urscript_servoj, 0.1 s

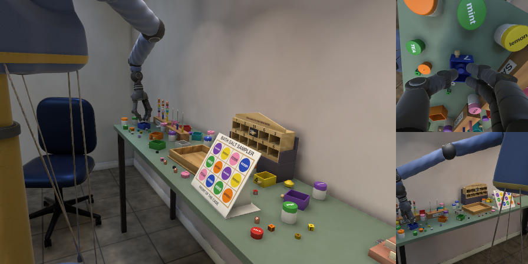R joints 76 -13 -111 48 -80 -3 165, 783 189 66, -4 -22 -97, 99 -17 0, 14, tips 0 -19 176, 15 18 177, -15 18 178. Torso joints 919. Base. Camera -453 -1041 442, 81 53 -26, 55 -83 4
servoj([1.3214, -0.2315, -1.9331, 0.8445, -1.4029, -0.0545, 2.8713])
rq_move(231)
set_thumb([0.000, -0.019, 0.176])
set_index([0.015, 0.018, 0.177])
set_middle([-0.015, 0.018, 0.178])
set_torso([0.919])
set_base([0.000, 0.000, 0.0000])

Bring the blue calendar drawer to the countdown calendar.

rq_move(222)
set_thumb([0.000, -0.024, 0.176])
set_index([0.015, 0.022, 0.178])
set_middle([-0.015, 0.023, 0.178])
set_base([0.000, 0.000, -0.0002])
